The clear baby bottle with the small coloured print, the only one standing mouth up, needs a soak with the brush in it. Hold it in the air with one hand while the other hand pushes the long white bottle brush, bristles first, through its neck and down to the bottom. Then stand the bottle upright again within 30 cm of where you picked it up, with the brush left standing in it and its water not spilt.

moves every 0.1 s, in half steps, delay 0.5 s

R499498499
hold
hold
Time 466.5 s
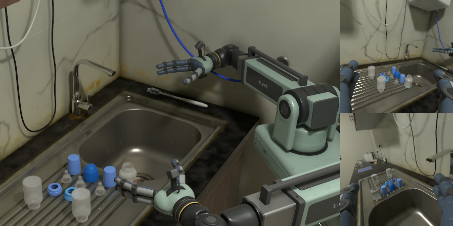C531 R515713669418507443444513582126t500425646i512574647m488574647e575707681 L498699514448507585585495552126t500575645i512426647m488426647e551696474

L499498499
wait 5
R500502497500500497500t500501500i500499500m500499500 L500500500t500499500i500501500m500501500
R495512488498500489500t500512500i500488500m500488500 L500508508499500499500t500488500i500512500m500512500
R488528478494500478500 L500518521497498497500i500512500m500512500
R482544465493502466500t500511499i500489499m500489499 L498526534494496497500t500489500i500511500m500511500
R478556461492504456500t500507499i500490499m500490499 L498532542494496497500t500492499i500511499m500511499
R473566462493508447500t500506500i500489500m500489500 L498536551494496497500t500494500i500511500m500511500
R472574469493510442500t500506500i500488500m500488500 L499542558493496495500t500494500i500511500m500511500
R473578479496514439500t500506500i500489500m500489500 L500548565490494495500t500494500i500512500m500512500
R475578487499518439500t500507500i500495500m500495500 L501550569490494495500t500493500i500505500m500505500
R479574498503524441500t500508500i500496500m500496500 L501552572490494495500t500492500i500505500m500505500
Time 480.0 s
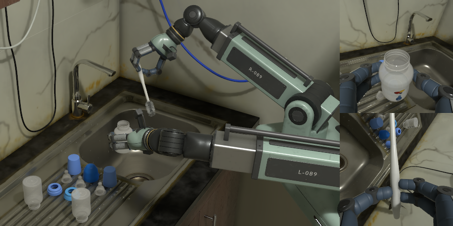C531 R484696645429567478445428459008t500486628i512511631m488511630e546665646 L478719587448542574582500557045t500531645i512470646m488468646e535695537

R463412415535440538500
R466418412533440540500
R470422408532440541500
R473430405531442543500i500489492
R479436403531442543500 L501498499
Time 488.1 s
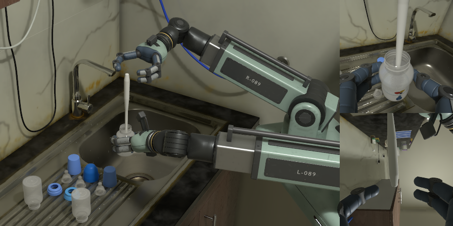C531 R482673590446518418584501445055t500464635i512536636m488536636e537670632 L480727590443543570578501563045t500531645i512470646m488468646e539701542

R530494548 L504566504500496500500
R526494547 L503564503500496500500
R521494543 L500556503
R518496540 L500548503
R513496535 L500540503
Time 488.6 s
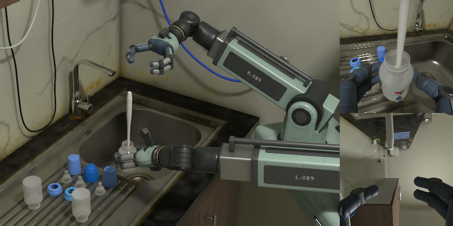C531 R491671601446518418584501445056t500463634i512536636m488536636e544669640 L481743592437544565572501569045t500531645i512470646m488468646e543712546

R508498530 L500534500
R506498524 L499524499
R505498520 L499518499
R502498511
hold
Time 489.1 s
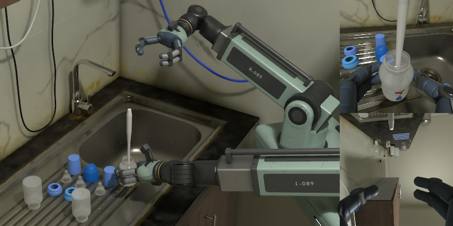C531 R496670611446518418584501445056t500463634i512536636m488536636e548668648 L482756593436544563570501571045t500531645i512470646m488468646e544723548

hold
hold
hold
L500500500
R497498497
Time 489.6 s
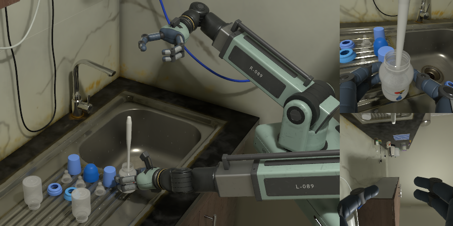C531 R498670617446518418584501445056t500463634i512536636m488536636e549668653 L481762594436544563570501571045t500531645i512470646m488468646e544728548

hold
hold
hold
Lt500483496i500515496m500516496
L500502500t500494499i500505499m500506499
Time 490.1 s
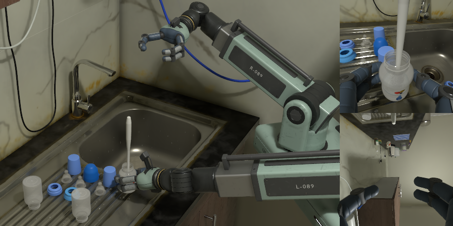C531 R498670617446518418584501445056t500463634i512536636m488536636e549668653 L481762594436544563570501571045t500531645i512470646m488468646e544728549

L501500499t500501500i500499500m500499500
L503500497t500503500i500497500m500497500
L507494493500502500500t500505500i500495500m500495500
L513488485500504500500t500512500i500488500m500488500
L522476474500506500500i500488500m500490500
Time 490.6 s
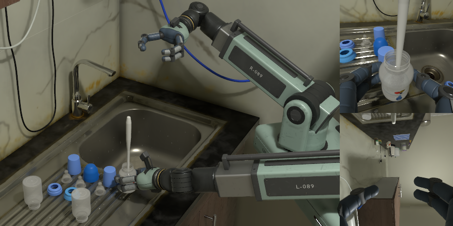C531 R498670617446518418584501445056t500463634i512536636m488536636e549668653 L481762594436544563570501571045t500531645i512470646m488468646e544728549

L533466465500506500500t500507500i500492500m500495500
L543454455500508500500t500502500i500498500
L549444450500508500500
L549440450500510500500
L543440453500508500500
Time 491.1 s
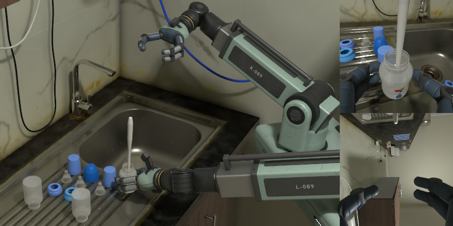C531 R497670617446518418584501445056t500463634i512536636m488536636e549668653 L483762593437544563571501570057t500537645i512464646m488462647e544727547

L531448463500508500500
L521458473
L509474483
hold
hold
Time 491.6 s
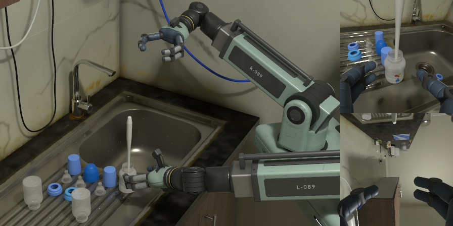C531 R498670617446518418584501445056t500463634i512536636m488536636e549668653 L493750583441544567576501566070t500544645i512457646m488457647e554717536

L499498499
hold
hold
hold
hold
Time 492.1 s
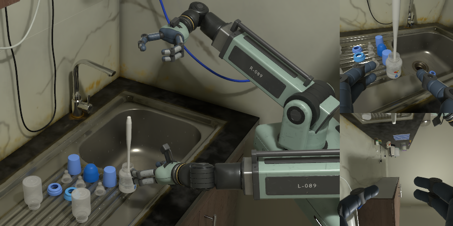C531 R498670617446518418584501445056t500463634i512536636m488536636e549668653 L496744578443544569577501563070t500544645i512457646m488457647e556712533

hold
hold
hold
hold
hold
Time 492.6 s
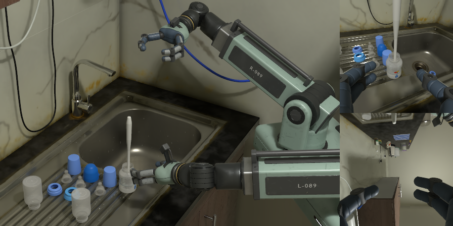C531 R498670617446518418584501445056t500463634i512536636m488536636e549668653 L496744578443544569577501563070t500544645i512457646m488457647e556712533

hold
hold
hold
hold
hold
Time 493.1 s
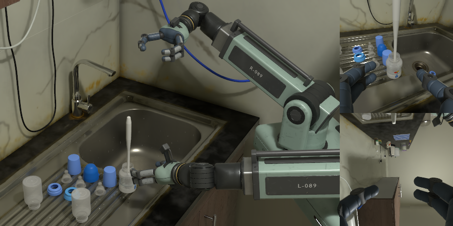C531 R498670617446518418584501445056t500463634i512536636m488536636e549668653 L496744578443544569577501564070t500544645i512457646m488457647e556712533

hold
hold
hold
hold
hold
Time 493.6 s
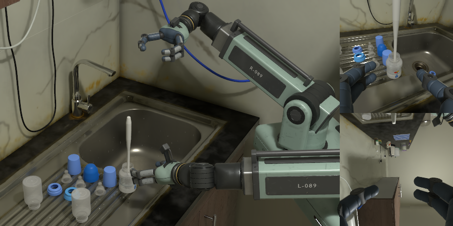C531 R498670617446518418584501445056t500463634i512536636m488536636e549668653 L496744578443544569577501564070t500544645i512457646m488457647e556712533

done
